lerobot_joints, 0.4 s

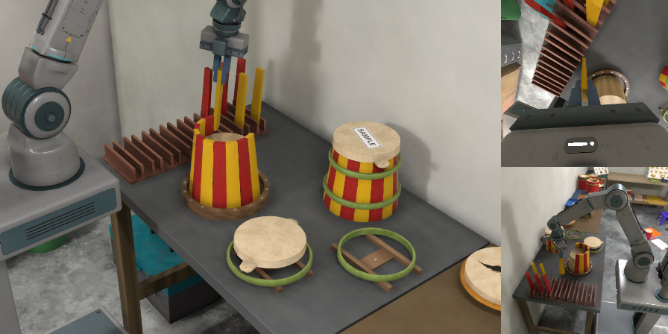R joints -1 27 -3 100 5 60 -39, 545 -1 234, -11 6 -99, 56 -82 -11, 10. Torso joints 525. Camera -479 -1368 1071, 53 65 -54, 78 -63 1
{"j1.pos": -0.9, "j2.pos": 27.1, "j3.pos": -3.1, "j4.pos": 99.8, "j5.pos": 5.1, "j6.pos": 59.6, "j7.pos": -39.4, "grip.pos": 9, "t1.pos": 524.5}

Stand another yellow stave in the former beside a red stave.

{"j1.pos": -1.1, "j2.pos": 22.5, "j3.pos": -10.0, "j4.pos": 109.3, "j5.pos": 11.5, "j6.pos": 53.5, "j7.pos": -15.3, "grip.pos": 0, "t1.pos": 524.5}
